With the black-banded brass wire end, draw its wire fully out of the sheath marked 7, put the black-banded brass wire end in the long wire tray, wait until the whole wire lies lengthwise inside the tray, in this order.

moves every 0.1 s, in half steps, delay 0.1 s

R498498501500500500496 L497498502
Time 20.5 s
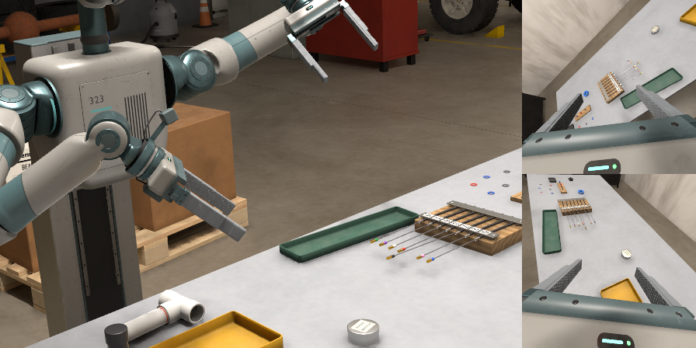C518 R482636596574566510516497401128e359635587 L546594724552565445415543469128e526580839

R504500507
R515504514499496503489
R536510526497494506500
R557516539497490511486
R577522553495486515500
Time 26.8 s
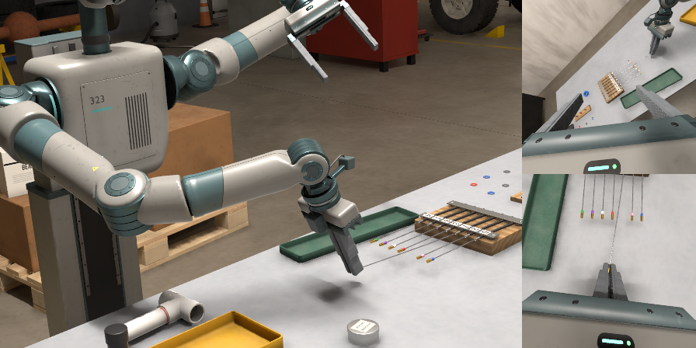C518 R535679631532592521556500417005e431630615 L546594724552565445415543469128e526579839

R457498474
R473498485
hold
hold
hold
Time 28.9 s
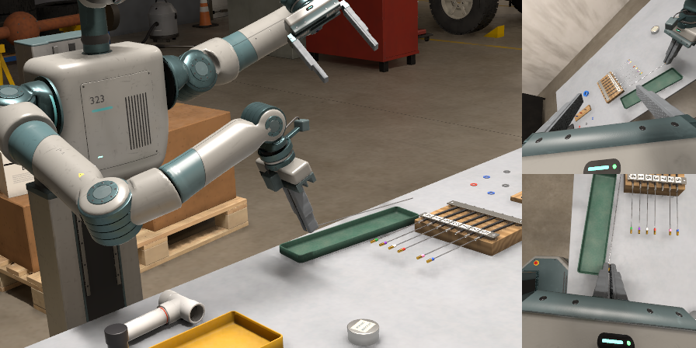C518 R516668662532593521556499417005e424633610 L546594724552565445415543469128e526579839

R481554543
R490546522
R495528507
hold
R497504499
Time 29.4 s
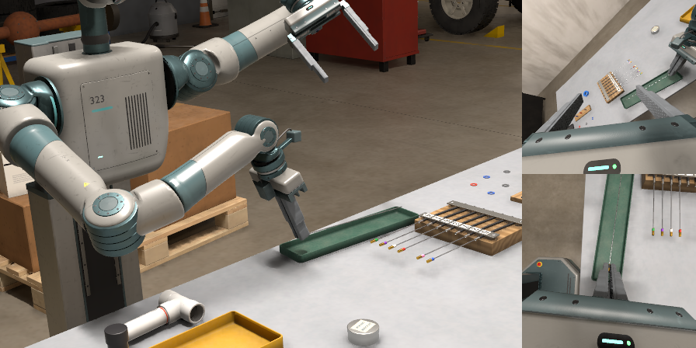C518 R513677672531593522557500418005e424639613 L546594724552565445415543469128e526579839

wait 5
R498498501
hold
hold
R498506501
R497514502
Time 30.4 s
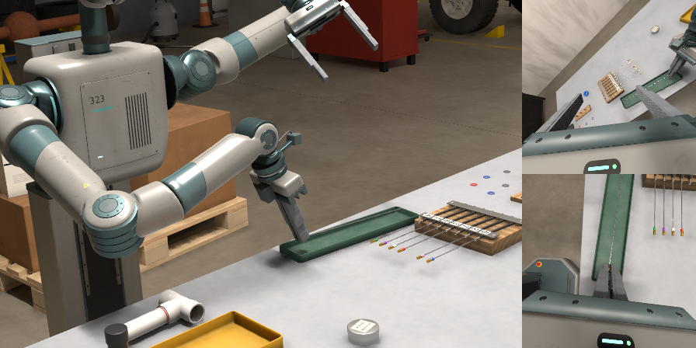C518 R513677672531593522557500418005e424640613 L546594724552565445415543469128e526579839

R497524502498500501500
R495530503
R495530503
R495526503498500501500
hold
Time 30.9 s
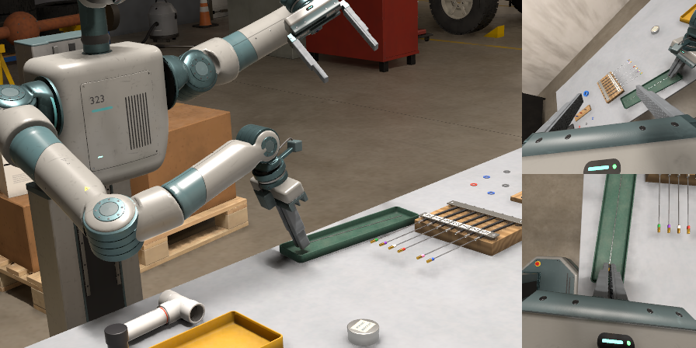C518 R512682672531593521557500418005e423642613 L546594724552565445415543469128e526579839

hold
R497500499
hold
hold
R497498499500500500514
R497498499500500500511
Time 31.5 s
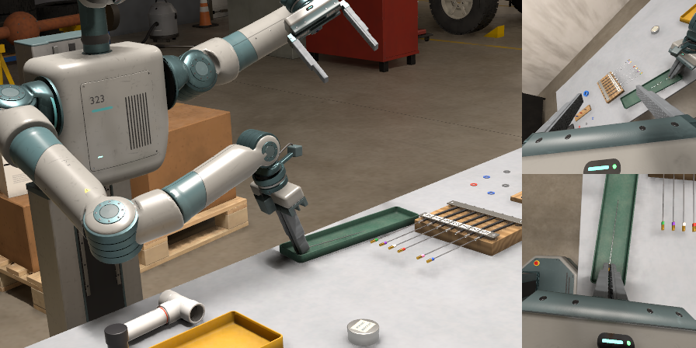C518 R512684672530593520557500418005e423643614 L546594724552565445415543469128e526579839

hold
hold
R496492500
R495478499
R491458496500500500503
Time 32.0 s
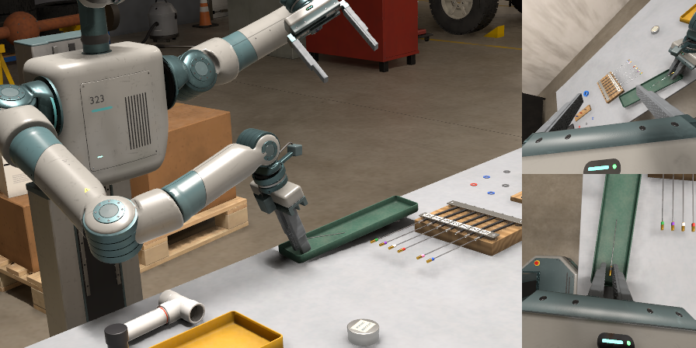C518 R512684672530593520556500417016e423643614 L546594724552565445415543469128e526579839

R487434494
R484420493500500500513
R484414493
R484412493500500500526
R484412493
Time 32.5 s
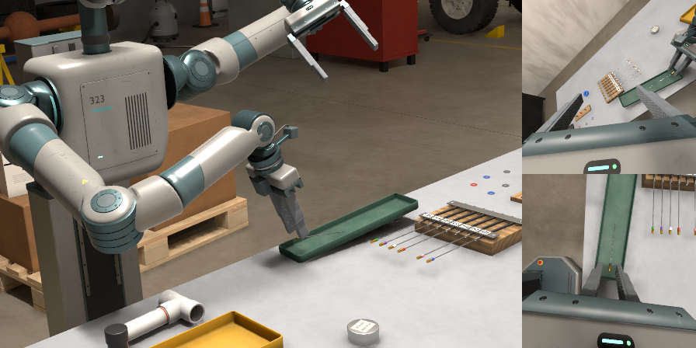C518 R510672671530593520556500417032e424636611 L546594724552565445415543469128e526579839

R484418493500500500512
R487432494
R490452494
R494472497
hold
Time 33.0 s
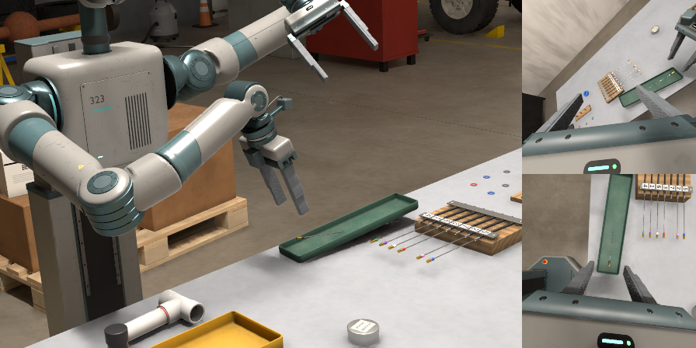C518 R508657670530593520556500417070e425627609 L546594724552565445415543469128e526579839

hold
hold
hold
R498510501500500500490e504512507
R501524502500500500473e502522508
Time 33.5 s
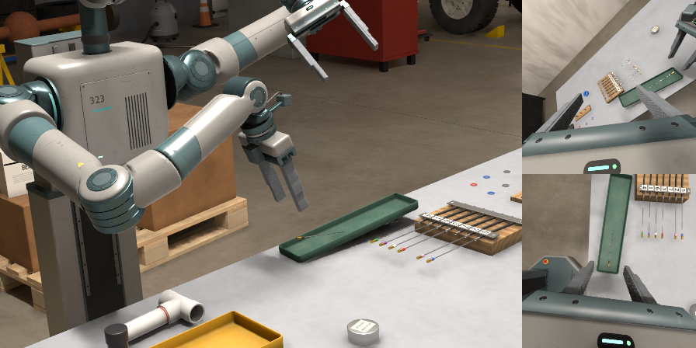C518 R508656669530593520556500417068e425626609 L546594724552565445415543469128e526579839

R504542502498500501500
R505556504499498503482
R506564503498498504500
R506566503498498504496
R507562505
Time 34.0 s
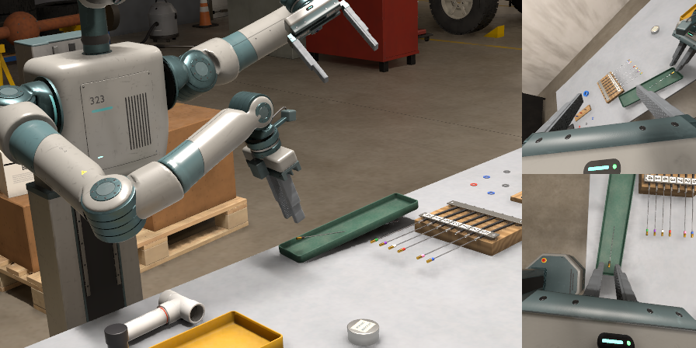C518 R509666670528594520557500418021e425631610 L546594724552565445415543469128e526579839

R507556505
R507544505
R506534506
R503520505
hold
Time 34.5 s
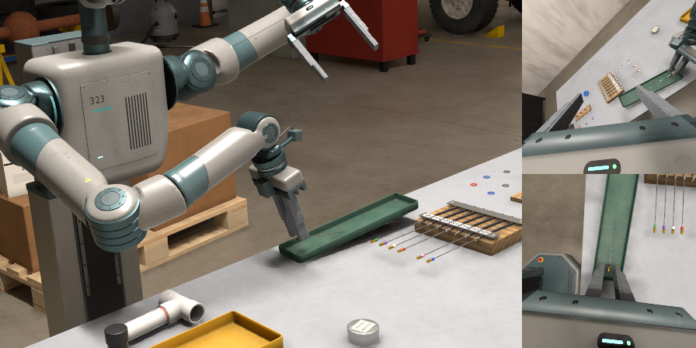C518 R511676671527594519557500418021e425637613 L546594724552565445415543469128e526579839

hold
R497500499500500500479
hold
hold
hold
hold
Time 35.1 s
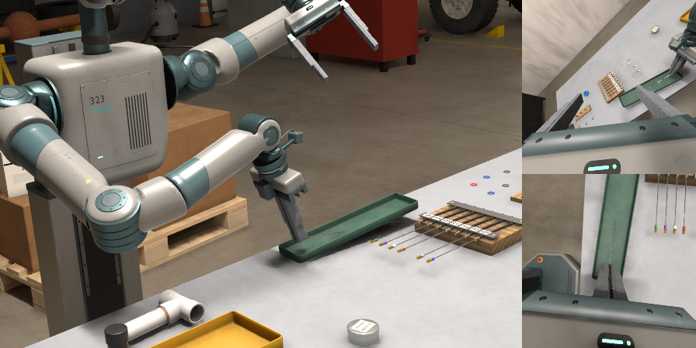C518 R511677671527594519557500418005e425637613 L546594724552565445415543469128e526579839

hold
R491496496
R486494492
R479494487
R475494484
R475494484
R477494488
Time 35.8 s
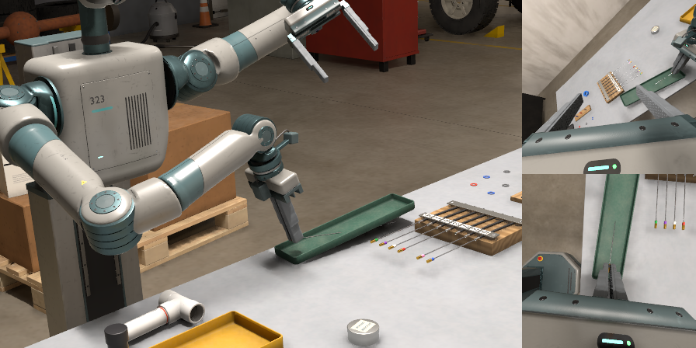C518 R508676669527594519557500418005e423638611 L546594724552565445415543469128e526579839

R483496491
R490496494
hold
hold
hold
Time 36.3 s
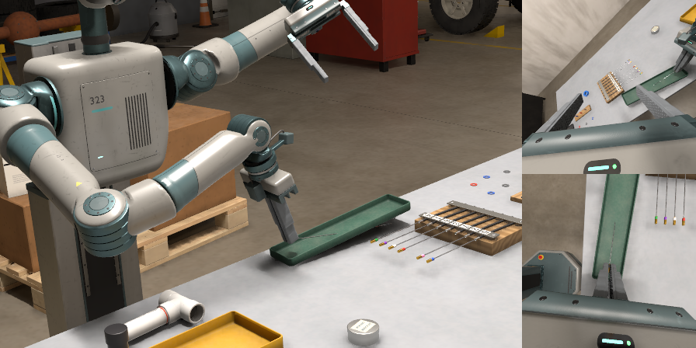C518 R506676668527594519557500418005e421638609 L546594724552565445415543469128e526579839

L502514496502498503493
L510532494505494509477
L524564489509488516500
L533590485511482524480
L542614480514478529500
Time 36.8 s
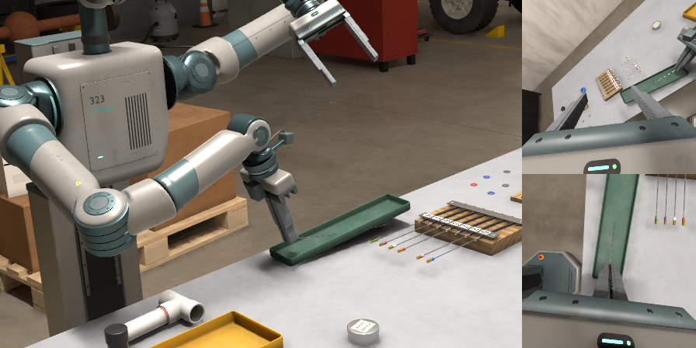C518 R506676668527594519557500418005e421637609 L549601723551570449414539467091e526577838

L547628477516476532480
L549636476517474534500
L549638476517474534482
L549640476517474534500
L547638477517474534486
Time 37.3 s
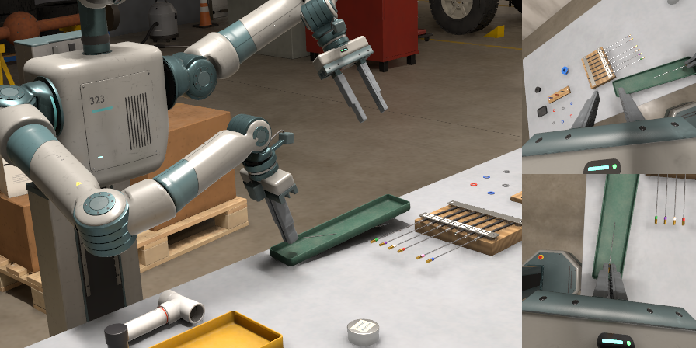C518 R506676668527594519557500418005e421637609 L559627718540585466413523456047e529565827

L543634478515476530500
L537628481512480525493
L528620484508486518500
L519612489505490513500
L510590494
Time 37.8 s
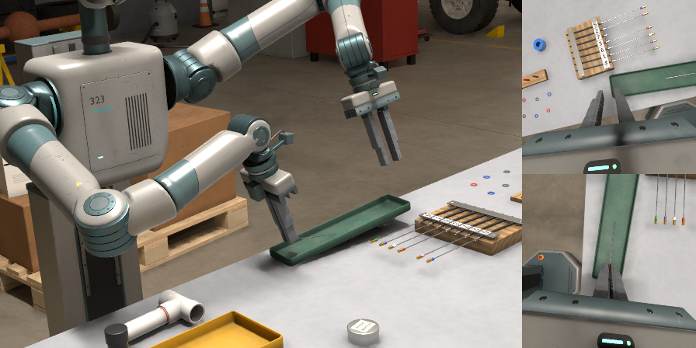C518 R506676667527594519557500418005e421637609 L567653714527594480417512446026e538559808

L504566495
L499538498
L497518499498500501497
L498504501500500500497
hold
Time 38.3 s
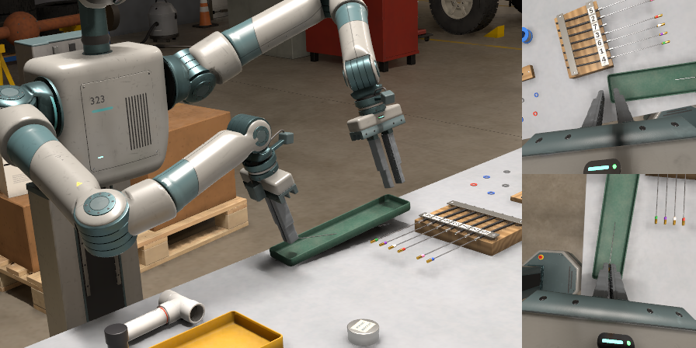C518 R506676668527594519557500418005e421637609 L569665713525595482418511444023e542563802

L497498499
hold
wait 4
L497496502
L495494503
hold
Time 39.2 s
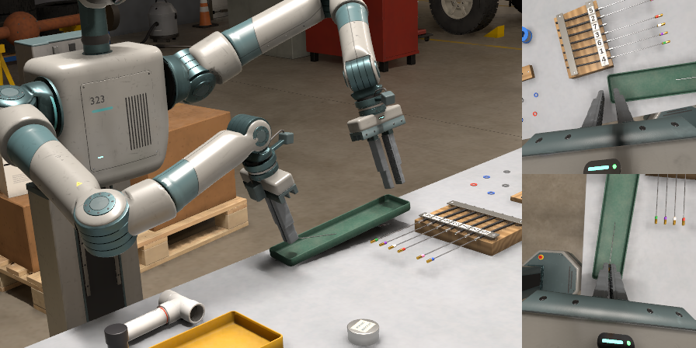C518 R506676668527594519557500418005e421637609 L569665713525595482418511444023e542563801

hold
L496496500
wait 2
L501510497
L503524494
L507538492
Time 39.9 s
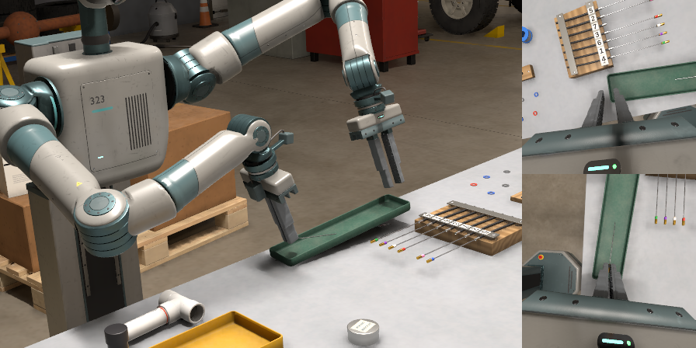C518 R506676668527594519557500418005e421637609 L568665713525595482418511444023e542563802

L507546489
L508542491
L505534493497502499500
L502522496
hold
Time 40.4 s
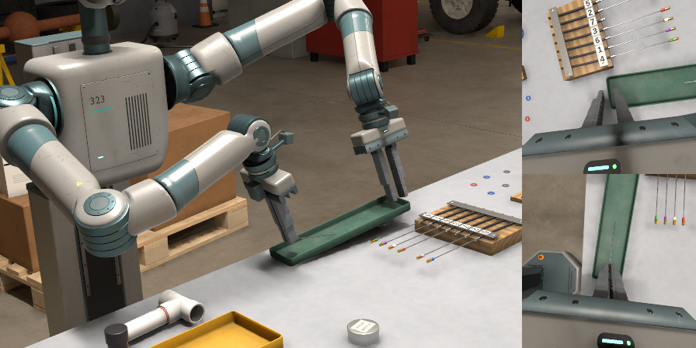C518 R506676667527594519557500418005e421637609 L570673711525595482418511444023e545565796

hold
L497498499500500500477
hold
hold
hold
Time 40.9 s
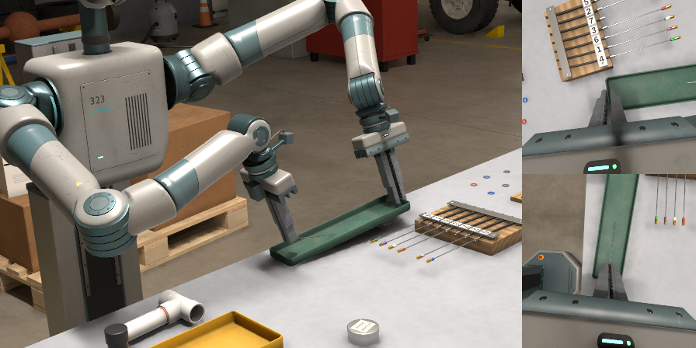C518 R506676668527594519557500418005e421637609 L571675711525595481417510445003e545566796

hold
L496496500500500500500
hold
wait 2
R498498501500500500514
R498498501500500500510
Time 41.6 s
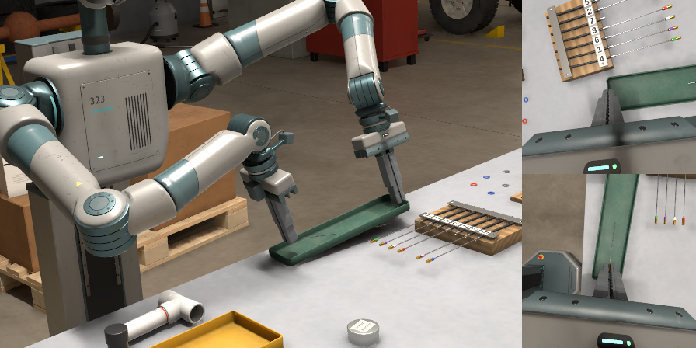C518 R506676668527594519557500418010e421637609 L571675711525595481418511444002e545566796

hold
L498498501
hold
R498498501498500504500
R498498501493500508500
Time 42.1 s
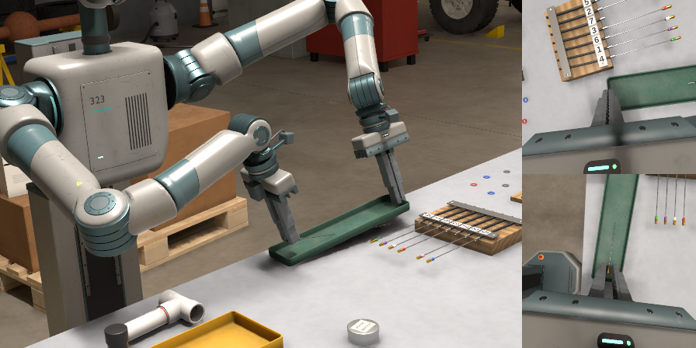C518 R506676668527594519557500418015e421637609 L571675711525595481418510444002e545566796

R498498501489500513500
R498498501487500517500
R498496501484502521500
R499496503484502521500
R499494503484502521500
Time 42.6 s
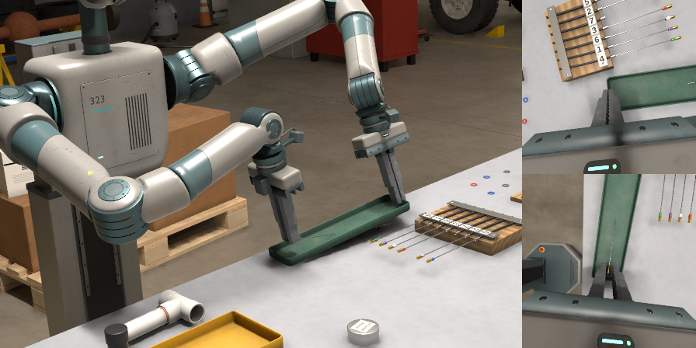C518 R507676668517598512557500418015e427633613 L571675711525595481418510444002e545566796

R498496501486500520500e541456527
R498496501488500516500e533456520
hold
R497498499496500505500
hold
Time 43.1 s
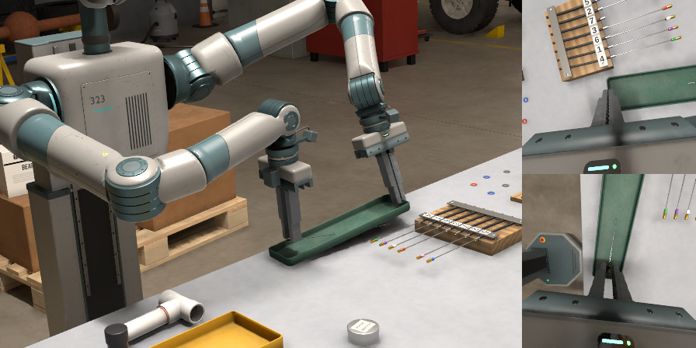C518 R507676668506600504557500418015e435625617 L571675711525595481418511444002e545566796

R497498499498500501500
hold
hold
R497500499501500497500
R496500500504500495500
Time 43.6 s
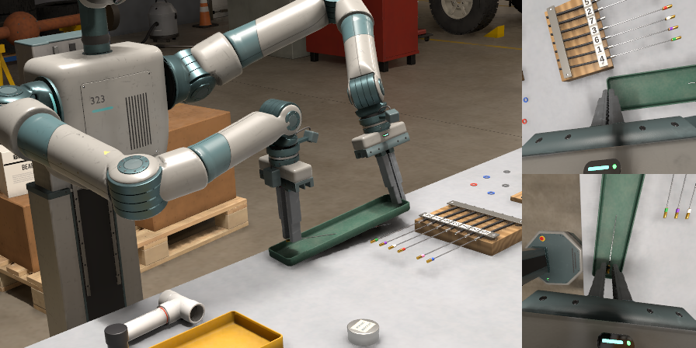C518 R507676668505600503557500418015e435624618 L571675711525595481418511444002e545566796

R495502499505500493500
R495502499505500493500
R496502500
hold
R497500502502500499500
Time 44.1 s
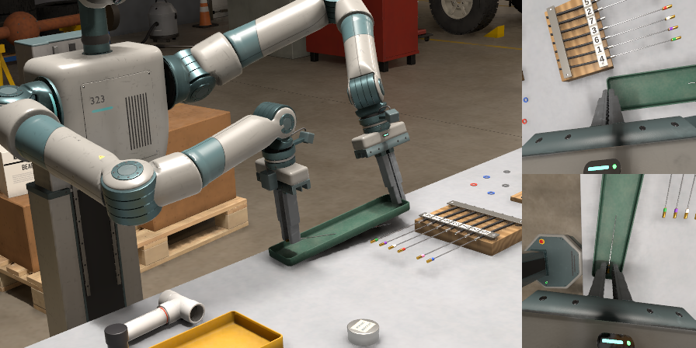C518 R507676668509599505557500418015e433626616 L571675711525595481418511444002e545566796

R497498499502500499485
R497498499
hold
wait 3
R495498499
R491498496
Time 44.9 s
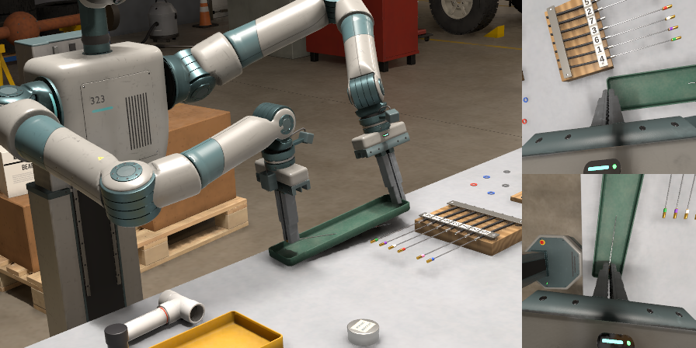C518 R507676668509599506557500418005e432626615 L571675711525595481418510444002e545566796

R487496494
R483496491
R482496489
R482496489
R483494491
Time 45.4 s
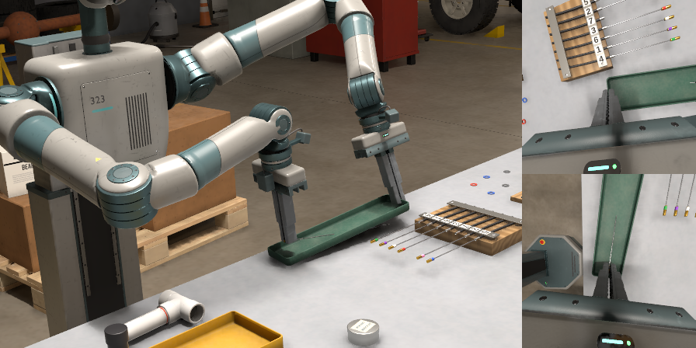C518 R505676667510599507557500418005e431626614 L570675711524595481417510445002e545566796

R483494491
R482494489
R482494489
R482496489
R482496489
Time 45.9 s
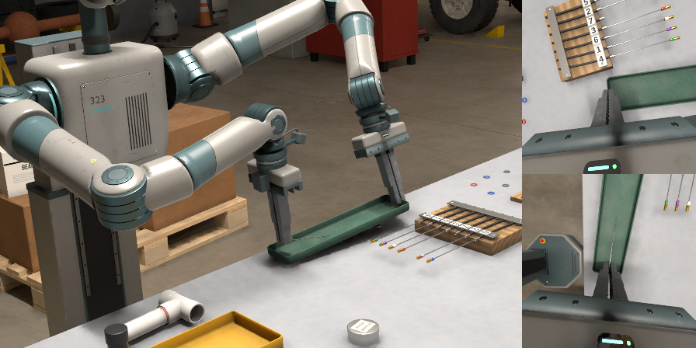C518 R503676665510599507557500418005e429626612 L570675711524595481417510445002e545566796

R485496490
hold
hold
R494496497
hold
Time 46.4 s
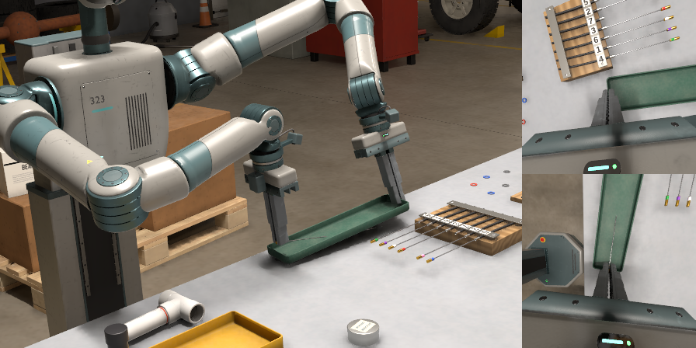C518 R501676664509599507557500418005e427626611 L570675711524595481417510445002e545566796

hold
R489496493
R480494486
R470492480
R463490475
R456490472
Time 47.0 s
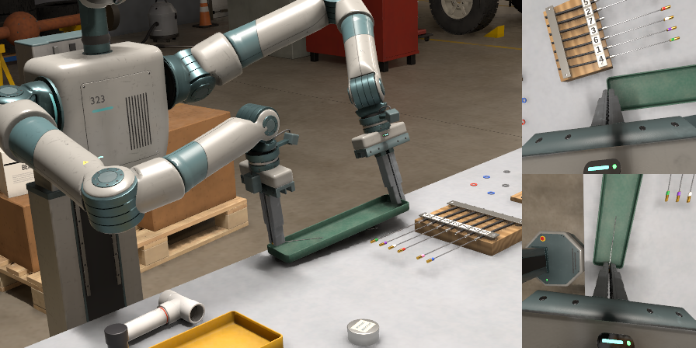C518 R498675662510599507557500418005e425626609 L570675711524595481417509445002e545566797

R455490470
R455490470
R455488470
R455488470
R455488470
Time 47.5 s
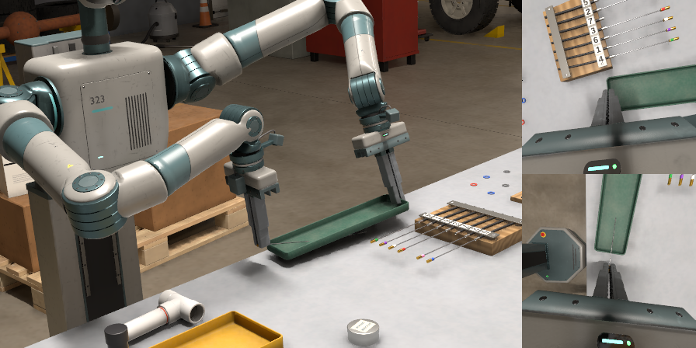C518 R490673657510599507557500418005e418626604 L570675711523595480417509445003e545566797

R461490476
R469492479
R479494487
hold
hold
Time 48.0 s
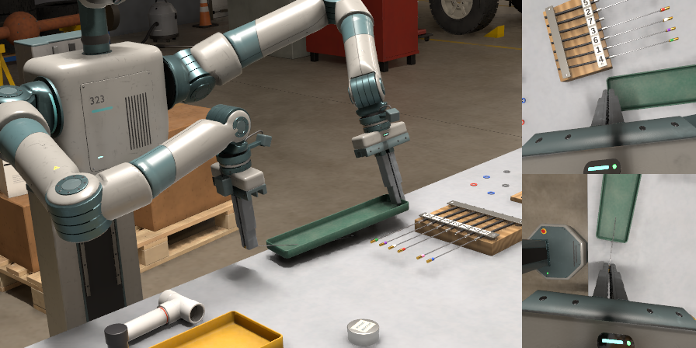C518 R485672653510599507557500418005e412626600 L570675711523595480417509445003e545567797

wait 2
R494496497
R490496494
R486496492
R482498489
R481498488
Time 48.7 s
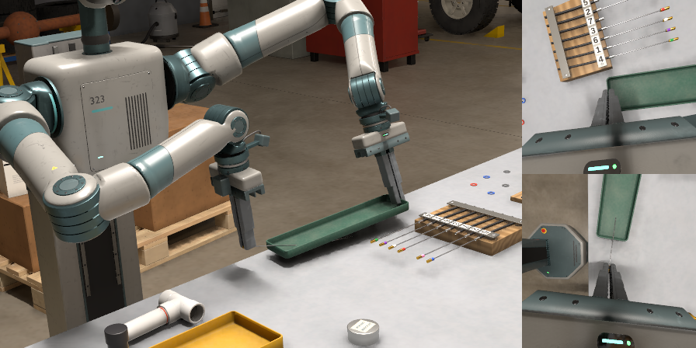C518 R484672652510599507557500418005e411626599 L570675711523595480417509445003e545567797

R481498488
R480498486
R479498487
R479498487
R479498487
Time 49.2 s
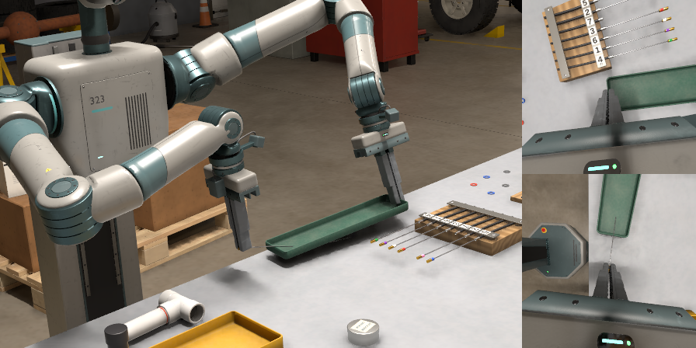C518 R481672651510599507557500418005e408626598 L570675710523595480417508445003e545566797

R478498485
R477498483
R477498483
R498498501500500500500 L497498499500500500500
R502500503498500501500 L498498501
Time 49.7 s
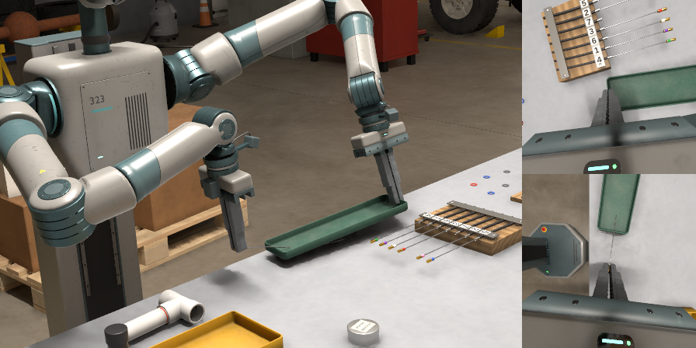C518 R479672649510599507557500418005e405626596 L570675710523595480417508445003e545567797

hold
L495496499
R499496503
R498496501
hold
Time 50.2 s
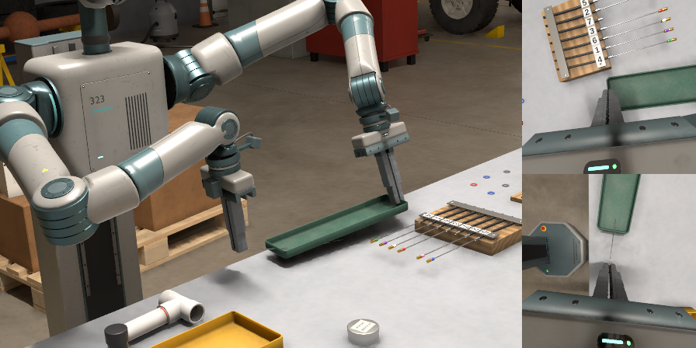C518 R480672650510599506557500418005e407626597 L570674710522595479417508445003e545567797

hold
R498498501500500500500
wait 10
R497498499500500500500
R494498497
R490496494
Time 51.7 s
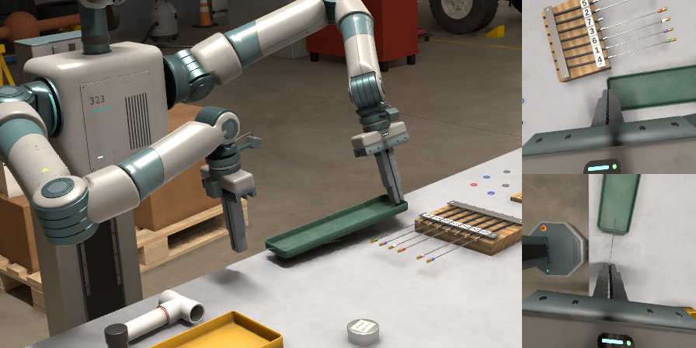C518 R480672649509599506557500418005e407626597 L570674710522595479417508445002e545567797

R487496494
R484496493
R483498491
R482498489
R482498489
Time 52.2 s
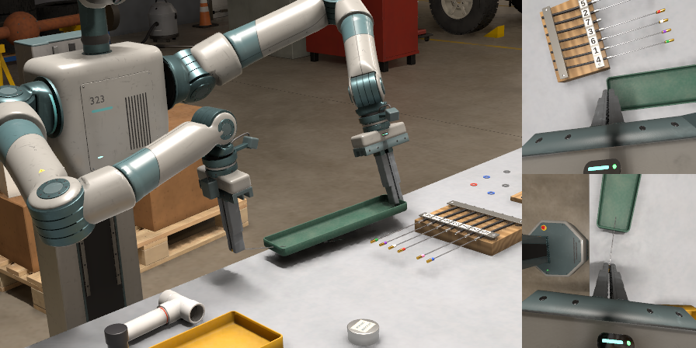C518 R478672649510599507557500418005e405626596 L569674710521595479417506445003e545567798

R482496489
R482496489
R481496488
R480498486
R480498486
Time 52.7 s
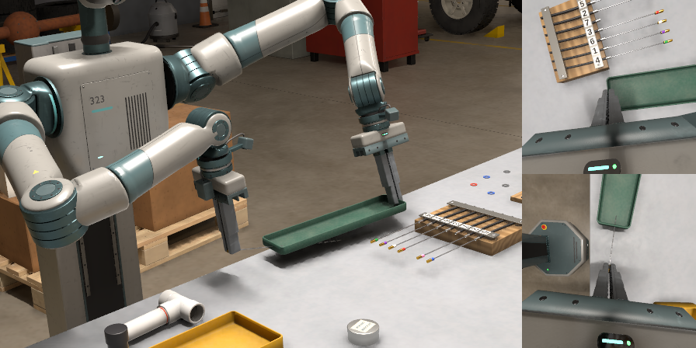C518 R476672647510599507557500418005e402626594 L569674709521595478417506445003e545567798

R478498485498502504500
R477498483
R476498482
R477498483
R482498489
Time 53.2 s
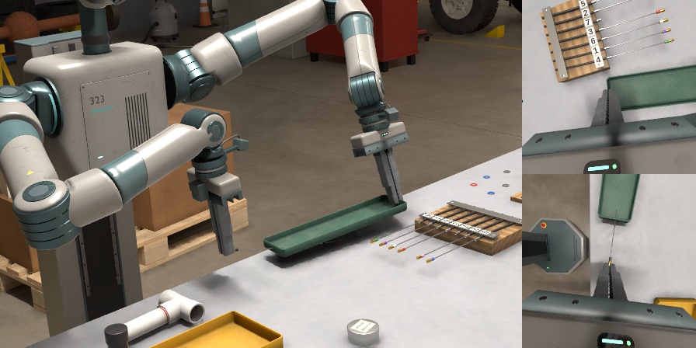C518 R473672645510599506556500417004e399626593 L569674710522595479417507445003e545567797

R481498490
R479498487
R478496485
R478498485
R477498483
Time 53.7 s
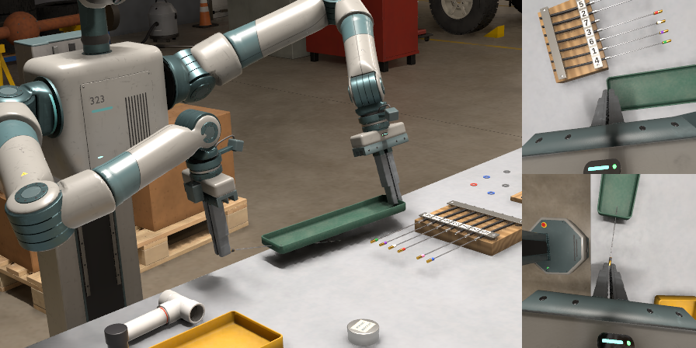C518 R471671644511599507556500417005e396626592 L568674709520595478416505445003e545567798

R478498485
R485496490
hold
hold
hold
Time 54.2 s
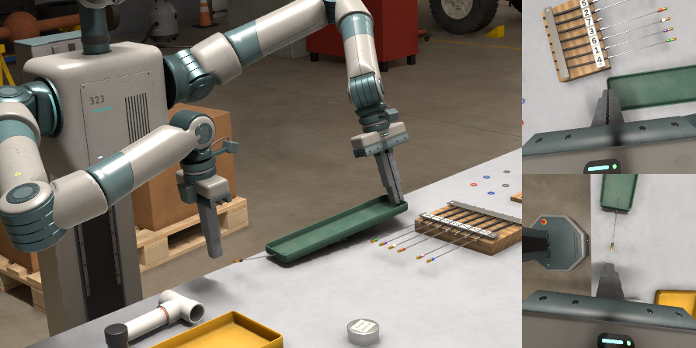C518 R468671641509599506556500417000e394625591 L569674710523595480417508445002e545566797

L498498501500500500500
hold
hold
hold
hold
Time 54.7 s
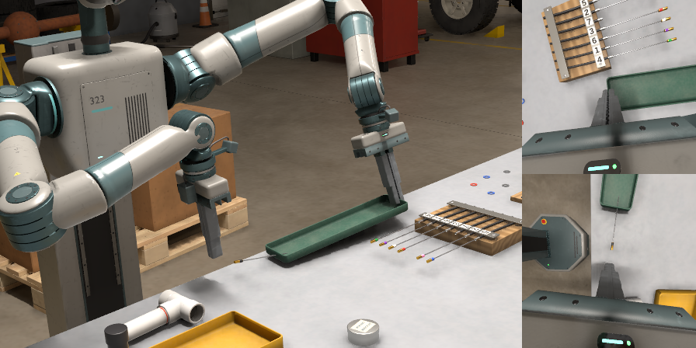C518 R468671641509599506556500417000e393625591 L570675710523595480417508445002e545566797

R498498501500500500515
hold
hold
hold
R501500502
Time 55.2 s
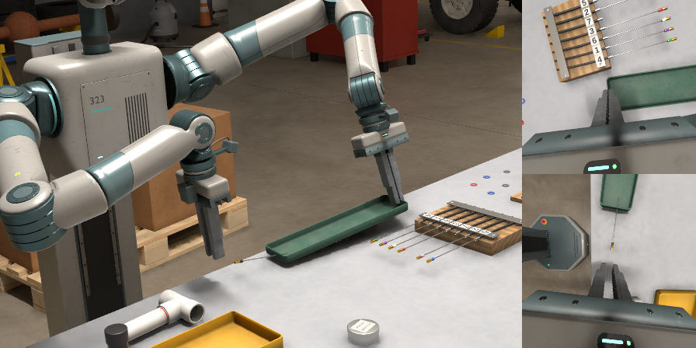C518 R468671641509599506556500417015e394625591 L570675710523595480417508445002e545566797

R509500508498500504500e525486507
R523504519493500508500e549468513
R540506530489498513500e582448526
R555510540486498520500e606436540
R565512545483498523500e626434559
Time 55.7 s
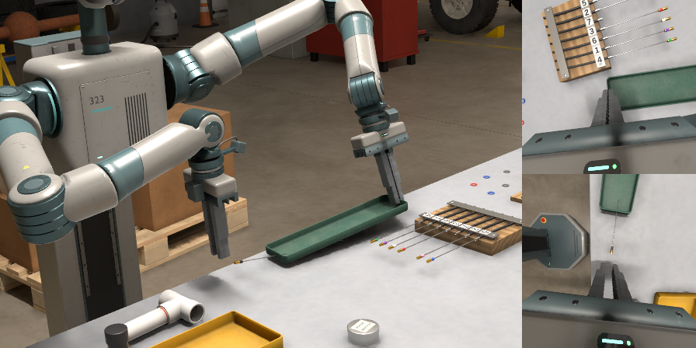C518 R471672644505600504556500417015e400621593 L570674710523595480417509445002e545566797

R563520545482498522500e620436564
R548534535487498517500e596454558 L496496500
R528542521490498510500
R511540507
R501532502
